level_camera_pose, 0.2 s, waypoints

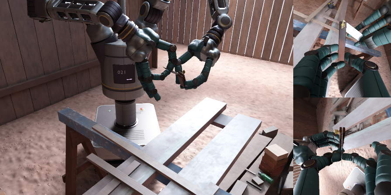R 103 384 993, 70 71 6, -61 64 -46, 0, tips 0 -14 206, 37 125 232, 0 8 209, -37 124 232. L 169 434 1008, -56 62 -55, -82 -32 47, 17, tips 0 21 230, 37 -23 235, 0 -25 235, -37 0 229. Camera 1393, 0 45 89, 100 0 0
R526596498570571506439564454000t500500500i500500500m500500500r500500500 L542608502444562445418468547017t500500500i500500500m500500500r500500500

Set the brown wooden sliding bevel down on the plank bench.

R524593497567573513439564454000t500513492m500478486 L542608502444562445418468547002t500480491i500515495m500518494
